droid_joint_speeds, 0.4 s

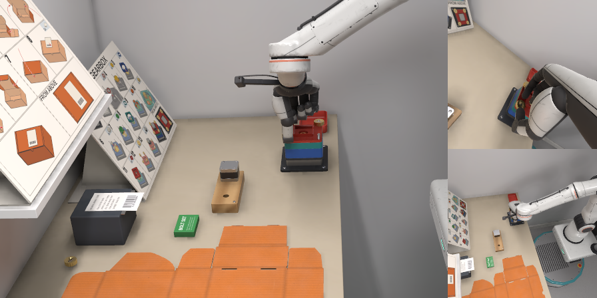R joints 9 6 119 -66 69 88, 509 -209 885, -2 -4 -100, 1 -100 4, 14, tips 24 41 155, 25 92 157, 9 62 105, -14 59 92, -31 55 84. Torso joints 405. Base. Camera 423 1434 1677, 13 -89 -44, -99 -11 -9

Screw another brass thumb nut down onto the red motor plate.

[0.36, -0.40, 0.46, 0.33, -1.41, -0.91, 0.94, 0.000, 0.002, 0.000, 0.004, -0.019, 0.001, 0.000, 0.000, 0.000, 0.000, -0.005, 0.005, 0.000, 0.000, 0.000, 0.000, 0.000, 0.000, 0.000]
